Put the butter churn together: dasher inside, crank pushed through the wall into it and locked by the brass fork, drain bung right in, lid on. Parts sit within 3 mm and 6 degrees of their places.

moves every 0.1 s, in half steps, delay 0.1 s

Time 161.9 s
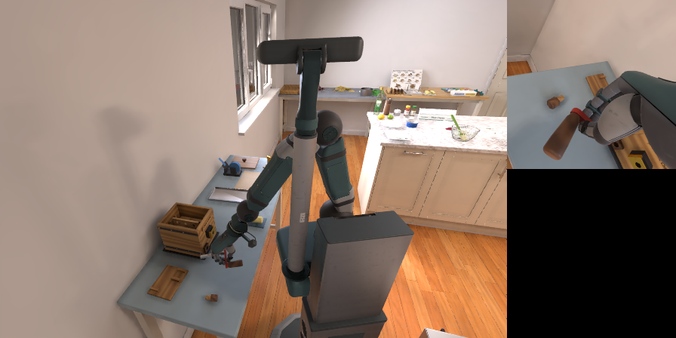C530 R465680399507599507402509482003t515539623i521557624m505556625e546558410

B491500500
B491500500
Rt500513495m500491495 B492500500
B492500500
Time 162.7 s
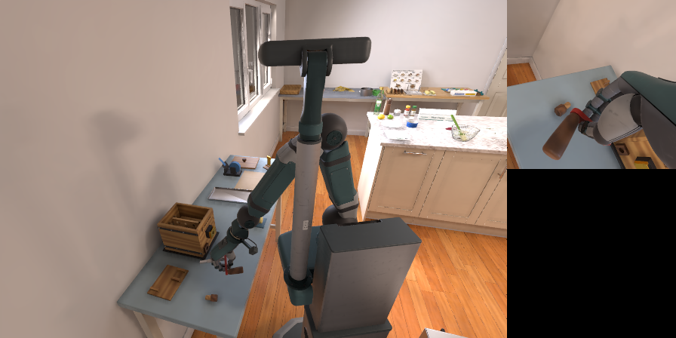C530 R466680392507599507402509482003t515538623i521556624m505556625e546558403

B497500500
hold
B499500500
hold
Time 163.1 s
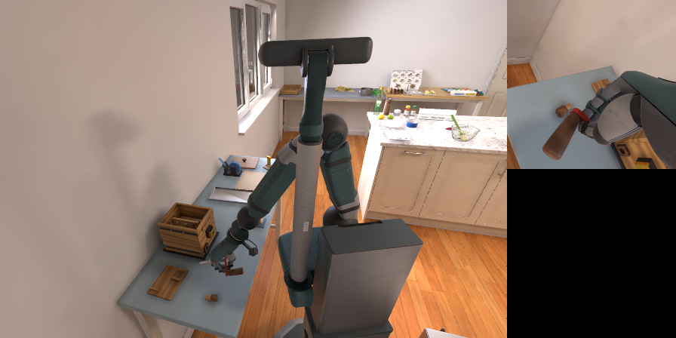C530 R466680391507599507402509482003t515538623i521556624m505556625e546558402

hold
hold
hold
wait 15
B500500496
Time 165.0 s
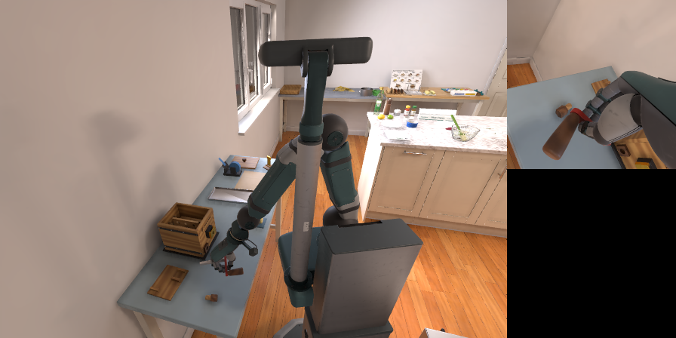C530 R466680391507599507402509482003t515538623i521556624m505556625e546558402

B501500483
B503500467
B504500458
B503500463
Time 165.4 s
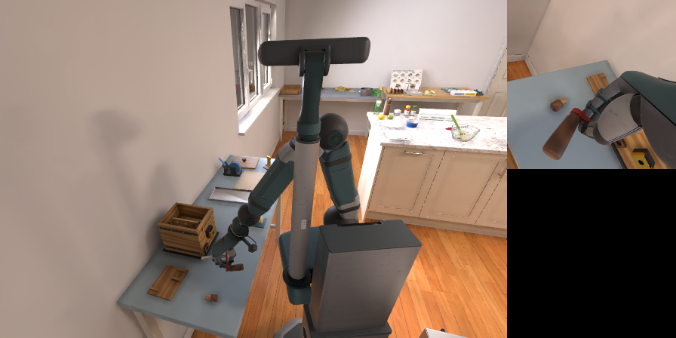C530 R467680400508599507401509489003t515538623i521556624m505556625e547558404

B501500479
B500500493
B500500499
B500500498
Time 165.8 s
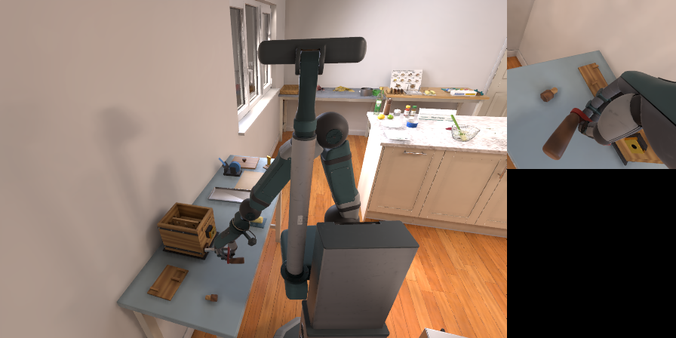C530 R467680404508599507401509493003t515538623i521556624m505556625e548558406

B501500496
B501500493
B501500492
B500500490
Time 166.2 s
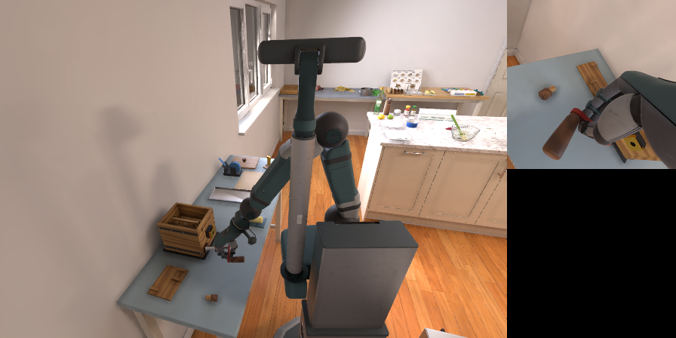C530 R467680407508599506400509495003t515538623i521556624m505556625e548558406

B501500489
B501500487
B501500487
B501500486
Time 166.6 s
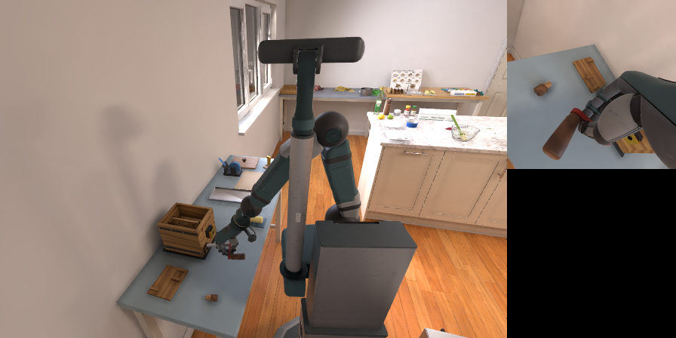C530 R468680410509599506400509498003t515538623i521556624m505556625e549558407

B501500485
B501500483
B502500483
B502500482
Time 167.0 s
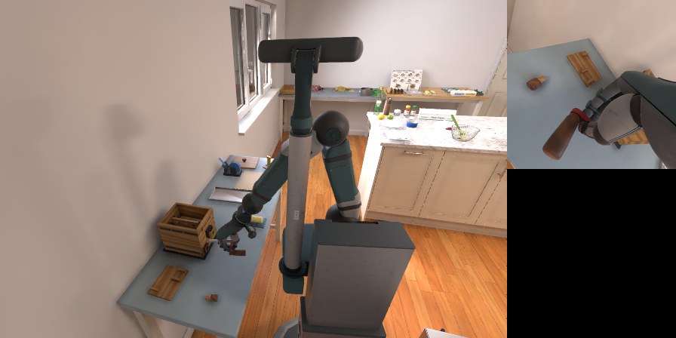C530 R469680416509599506400509503003t515538623i521556624m505556625e550558409

B502500482
B501500481
B501500482
B501500482
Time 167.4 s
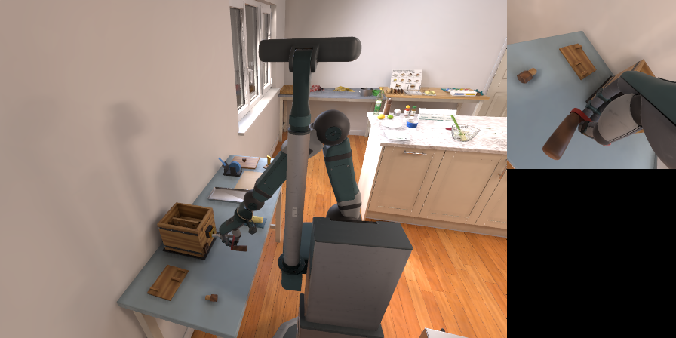C530 R470680421509599505401509508003t515538623i521556624m505556625e551558410

B502500482
B502500482
B501500482
B501500483
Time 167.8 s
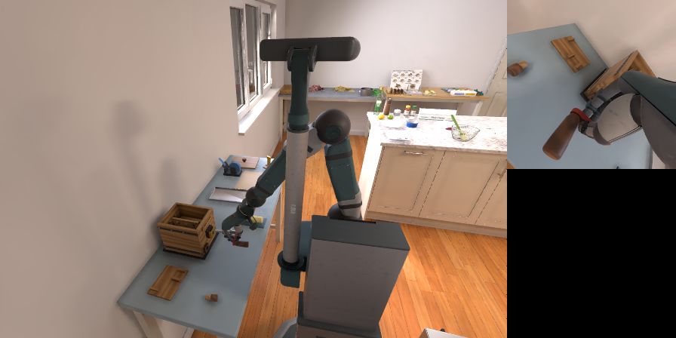C530 R472680427509599505401509513003t515538623i521556624m505556625e552558411

B501500483
B501500484
B501500485
B501500487
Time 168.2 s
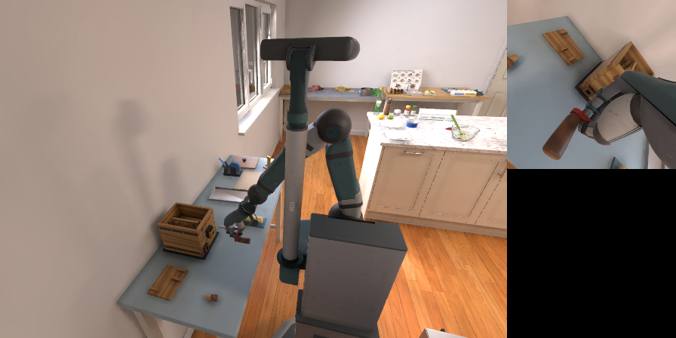C530 R474680431509599504402509518003t515538623i521556624m505556625e553558413

B501500488
B501500489
Rt501513496i500491497 B501500490
B501500491
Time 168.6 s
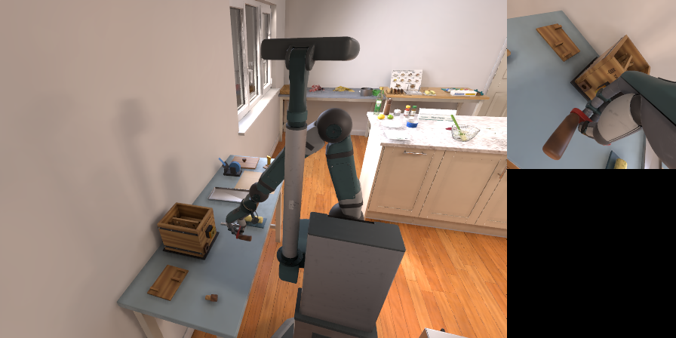C530 R476680435510599504403509521003t515538623i521556624m505556625e554558414

B501500492
B501500494
B500500496
hold
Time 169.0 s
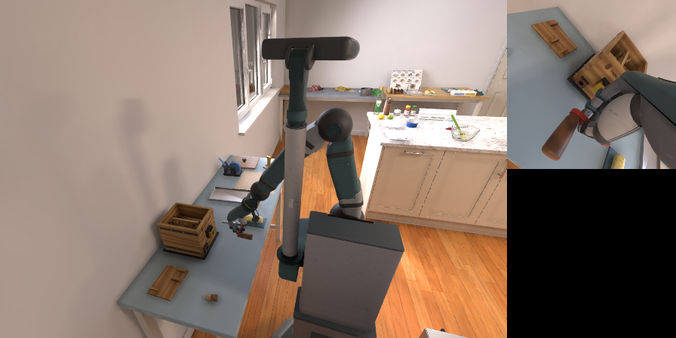C530 R476680437510599504403509523003t515538624i522556624m505555624e554558414

hold
hold
hold
hold
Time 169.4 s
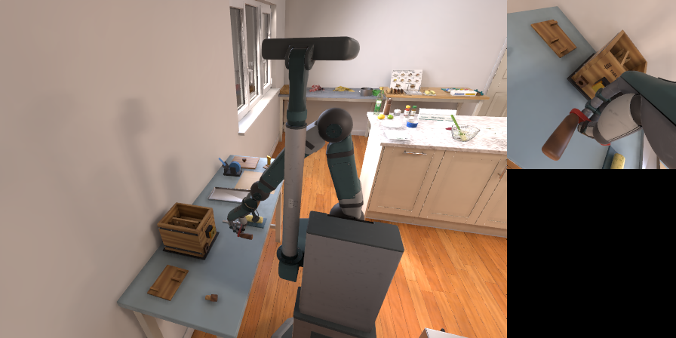C530 R477680437510599504403509523003t515538624i522556624m505555624e554558414

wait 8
Rt501515495
hold
hold
hold
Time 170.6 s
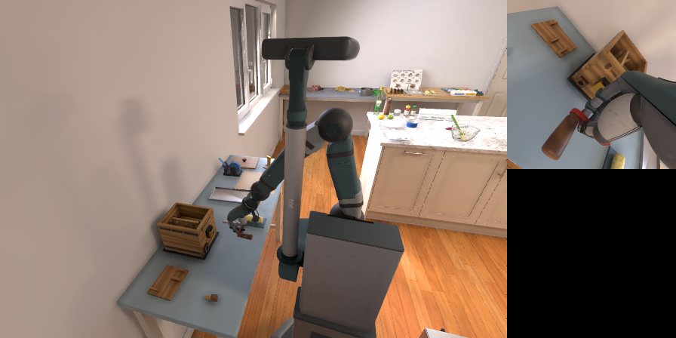C530 R476680437510599504403509523003t515538624i522556625m505556624e554558414

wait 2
R491530495498500500500
R481558490m500493496
R473568491498500500500
R469558493498500500500
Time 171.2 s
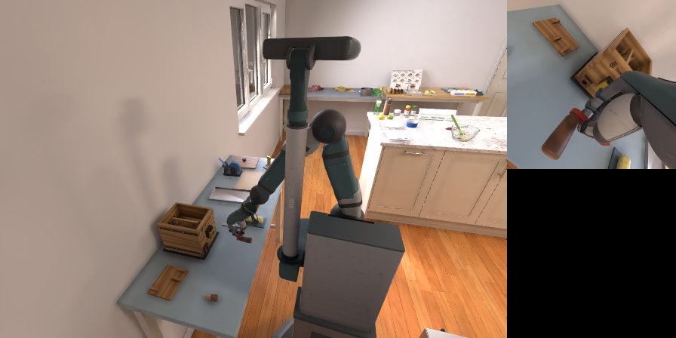C530 R475686436510599503403509523003t515538624i522556625m505556624e548560416

R468542499
R464528506
R475514507
hold
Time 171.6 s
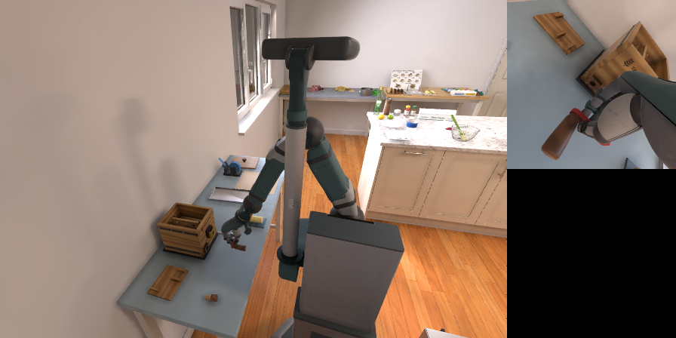C530 R468696436510599502403509523003t515538624i522556625m504555624e535565419

hold
hold
R498498500
R494498501
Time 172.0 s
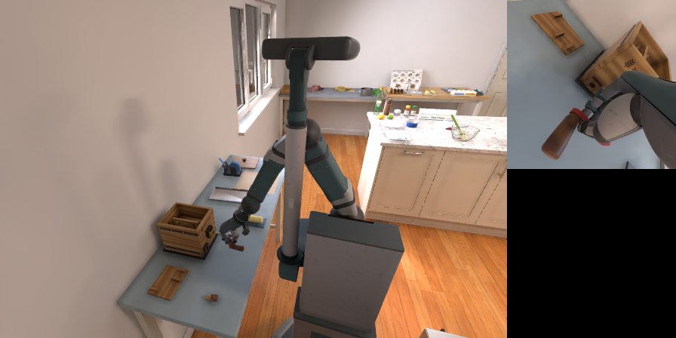C530 R467697437510600502403509523003t515538624i522556625m504555624e534566420

R492496499
R492496499498502500500
R490498501
R490498503500500500500
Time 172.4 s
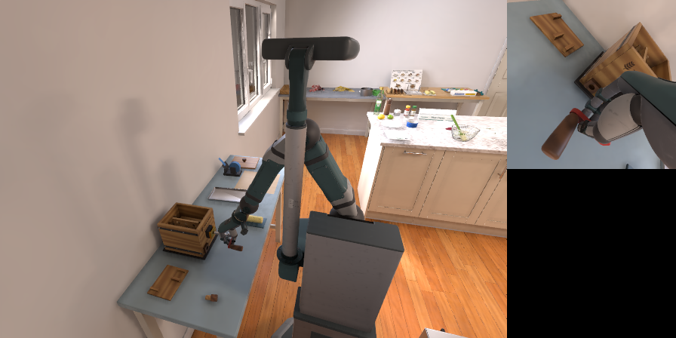C530 R465696436510600501403509523003t515538624i522556625m504555624e534566420

R490498503t500515494m500494497
R490498503
R490498503
R490498505
